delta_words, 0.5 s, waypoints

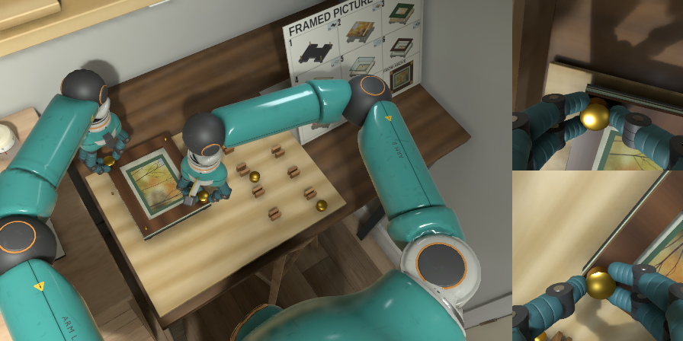R -25 858 408, 0 100 0, -96 0 27, 15, tips 0 -16 145, 12 17 146, -12 16 146. L -234 858 483, -1 100 0, 71 1 70, 15, tips 0 17 145, 12 -15 146, -12 -15 146. Base. Camera 1728, 9 87 48, 100 -10 0

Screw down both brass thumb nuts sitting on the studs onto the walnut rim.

R left 2 near 2 cw 68 close 15t500509497i500494498m500493498 L right 2 near 2 tipnear 1 cw 68 close 15t500491497i500505498m500508497 B500500500
